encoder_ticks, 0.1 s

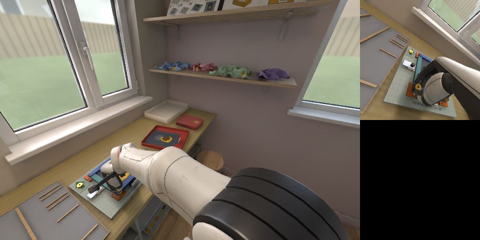R joints 1 -16 136 4 27 -23, 503 33 866, 0 0 -100, 99 11 0, 16, tips 21 48 176, 34 85 177, 9 85 177, -15 61 79, -31 59 72. Torso joints 359. Base. Camera 7 95 1452, 64 -59 -49, -68 -73 0
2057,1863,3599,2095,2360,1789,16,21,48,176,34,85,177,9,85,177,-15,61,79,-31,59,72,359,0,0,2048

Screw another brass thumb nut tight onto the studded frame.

2014,1855,3605,1889,2354,2084,1,24,63,172,32,79,175,8,79,174,-15,61,79,-30,59,72,359,0,0,2048
